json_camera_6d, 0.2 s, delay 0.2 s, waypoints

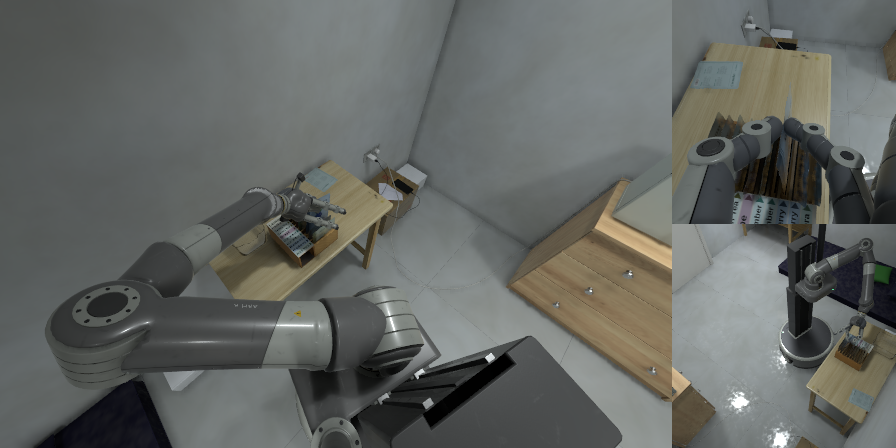R -77 -82 900, 47 -13 88, 77 55 -33, 0, tips 0 -13 177, 30 116 164, 0 9 180, -30 119 162. Base. Head -28 55. Camera 932, 0 -57 -82
{"arm": {"position": [-0.077, -0.082, 0.900], "rotation": [0.439, -0.826, -0.353, 0.769, 0.549, -0.328], "gripper": 0.000, "thumb": [0.000, -0.013, 0.177], "index": [0.030, 0.116, 0.164], "middle": [0.000, 0.009, 0.180], "ring": [-0.030, 0.119, 0.162]}, "base": [0.000, 0.000, 0.000], "head": [-0.488, 0.959]}

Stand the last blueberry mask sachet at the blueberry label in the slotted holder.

{"arm": {"position": [-0.077, -0.068, 0.910], "rotation": [0.439, -0.826, -0.352, 0.769, 0.549, -0.328], "gripper": 0.000, "thumb": [0.000, -0.009, 0.175], "index": [0.030, 0.121, 0.160], "middle": [0.000, 0.001, 0.176], "ring": [-0.030, 0.120, 0.161]}, "base": [0.000, 0.000, 0.001], "head": [-0.472, 0.974]}
